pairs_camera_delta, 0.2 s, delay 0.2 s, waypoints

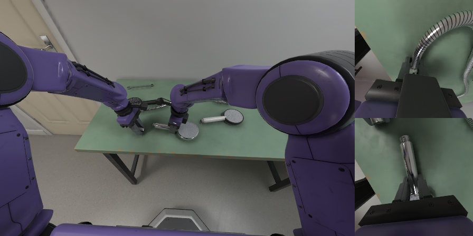R -21 49 627, -20 60 77, 22 -74 63, 24. L -177 56 620, 27 68 68, 25 -73 63, 23. Camera 522, 0 -65 -76

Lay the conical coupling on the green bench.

R: position x=+0 y=+0 z=+0 grip=+12 | L: position x=+0 y=+0 z=+0 rotation rx=-0.2 ry=+0.2 rz=+0.3 grip=+13
